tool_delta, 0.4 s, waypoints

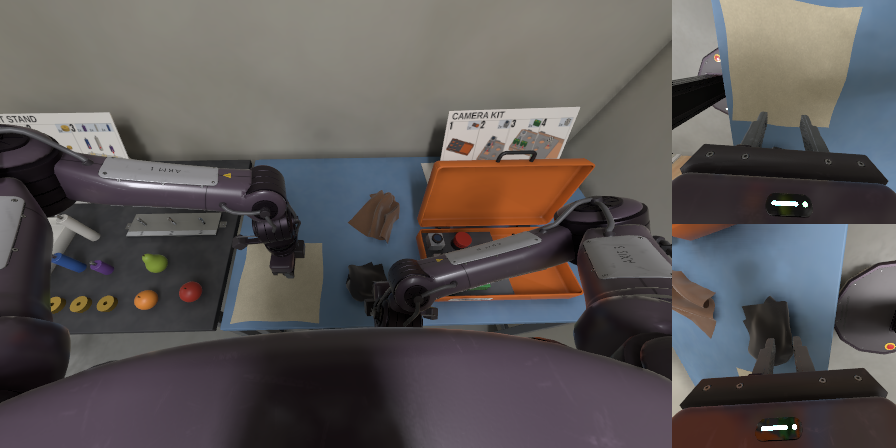R 109 660 169, -3 91 42, 5 42 -91, 25. L -118 601 242, -1 100 1, 0 -1 100, 47. Base. Head -3 58. Camera 725, 0 85 52, 100 0 0

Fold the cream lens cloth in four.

R537466484473500500510 L500500501500499500500 B500500500 E500500
